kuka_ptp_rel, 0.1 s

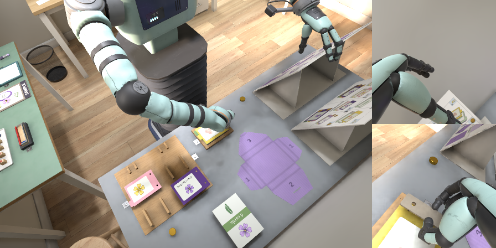R joints 77 22 -107 73 -62 36 127, 387 26 34, -26 -9 -96, 4 99 -10, 9, tips 15 23 91, 15 53 92, 5 38 55. L joints 45 57 -21 125 63 -93 75, 525 210 390, 43 -6 -90, -89 14 -43, 81, tips 13 10 103, 18 -89 104, 3 -89 105. Torso joints 312. Base. Camera 714 -304 819, -45 22 -86, 57 82 -9

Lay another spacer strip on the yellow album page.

R: PTP_REL {A1 -0.29, A2 -0.18, A3 0.04, A4 -0.41, A5 0.02, A6 0.05, A7 -0.32}
R: GRIP(0.0)
